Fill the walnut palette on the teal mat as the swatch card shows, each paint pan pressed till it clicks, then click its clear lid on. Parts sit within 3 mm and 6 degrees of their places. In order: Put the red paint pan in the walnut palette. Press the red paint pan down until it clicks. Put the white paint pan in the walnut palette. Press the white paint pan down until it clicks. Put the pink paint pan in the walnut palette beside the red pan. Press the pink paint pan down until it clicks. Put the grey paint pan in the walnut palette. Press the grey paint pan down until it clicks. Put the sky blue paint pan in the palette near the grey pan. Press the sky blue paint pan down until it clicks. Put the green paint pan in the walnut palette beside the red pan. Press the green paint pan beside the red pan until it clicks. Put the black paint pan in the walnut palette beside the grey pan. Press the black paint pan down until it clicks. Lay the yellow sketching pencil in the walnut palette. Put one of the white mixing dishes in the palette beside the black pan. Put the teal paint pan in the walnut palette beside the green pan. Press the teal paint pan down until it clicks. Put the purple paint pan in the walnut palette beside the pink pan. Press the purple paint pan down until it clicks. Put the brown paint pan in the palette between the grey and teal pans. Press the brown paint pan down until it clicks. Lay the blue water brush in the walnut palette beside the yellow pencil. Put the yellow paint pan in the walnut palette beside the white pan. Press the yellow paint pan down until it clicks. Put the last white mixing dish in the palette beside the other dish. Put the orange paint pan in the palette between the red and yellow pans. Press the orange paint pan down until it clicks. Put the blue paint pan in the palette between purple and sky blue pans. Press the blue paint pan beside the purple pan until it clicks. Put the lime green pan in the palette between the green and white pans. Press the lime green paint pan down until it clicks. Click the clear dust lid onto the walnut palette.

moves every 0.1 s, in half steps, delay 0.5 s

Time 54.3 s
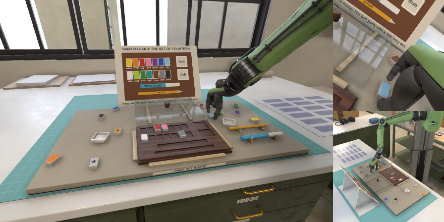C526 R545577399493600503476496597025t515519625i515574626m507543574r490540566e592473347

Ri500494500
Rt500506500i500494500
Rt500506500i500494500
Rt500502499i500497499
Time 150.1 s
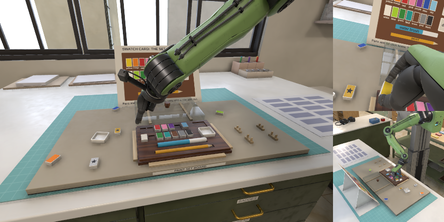C526 R477566369464593506499493600014t515527624i515567626m506545563r490543556e550477355

hold
R503508500
R503516497500500503500
R503520497
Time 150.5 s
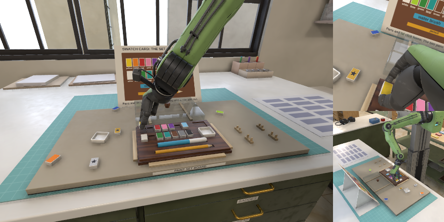C526 R479570368468594489482506598014t515527624i515567626m506545563r490543556e542466360

R501516498
hold
R497504503
R500502506
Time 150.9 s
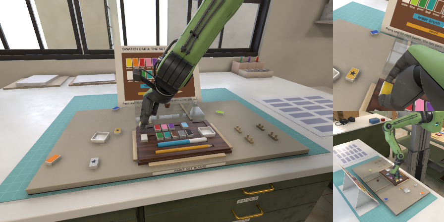C526 R479570368468594489482505598014t515527624i515567626m506545563r490543556e543466359

R502502507
hold
R503500503
hold
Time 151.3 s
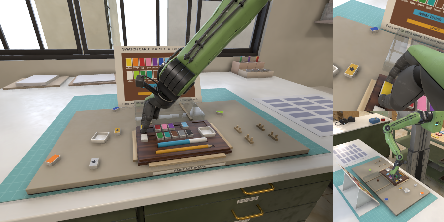C526 R480573368467594489482505598014t515527624i516567626m506545563r490543556e550474356

hold
Rt500510498i501491498
Rt500503499i500497499
R502500501t500499500i500501500
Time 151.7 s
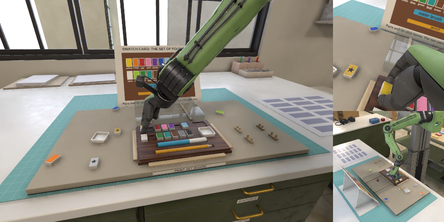C526 R480574368467594489482505598015t516526624i516566625m506545563r490543556e550474356

Rt500498500i500502500
Rt500498500i500504500
Rt500497500i500505500
hold
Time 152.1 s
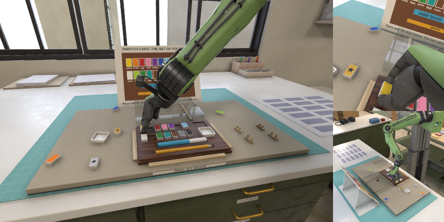C526 R480574368467594489482505598015t516526625i516566625m506545563r490543556e550474356

Ri500502500
R500496500m500499504r500499504
R500486500500502500500m500498507r500497506
R500476494498502499500t499501500m500498507r500498508
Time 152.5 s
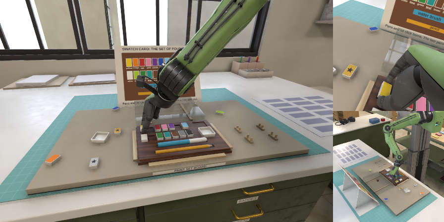C526 R480574369467594489482505598019t516523625i516568625m506545563r490543556e550474356

R499478470494506500500m500499507
R500488448489508504500m500500505r500500504
R504500459490506505500
R506512484495502503500r500500502
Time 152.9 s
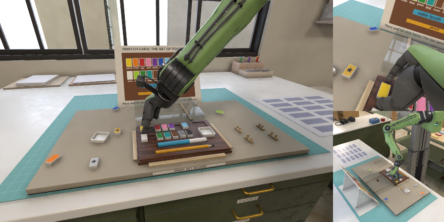C526 R480574369467594489482505598023t516521625i516572625m506545563r490542556e550473356

R506522502497498503500i499500500
R505526504
R503522500
R503514497i499504501
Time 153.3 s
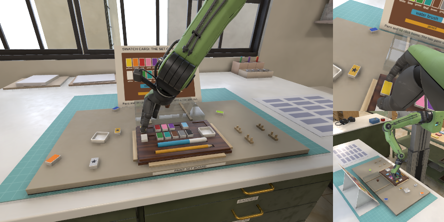C526 R480570364466593487486509599021t515522625i516572625m506543572r490540564e543466359

R503494500498502499500i498505502
R500474500500504494500i498505502
R498474499501504496500
Ri500499500
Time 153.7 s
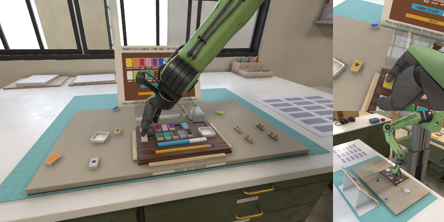C526 R480572362464592486486510599019t515522625i516568624m506543574r490540566e550472357

Ri501498499
R504496498
hold
hold
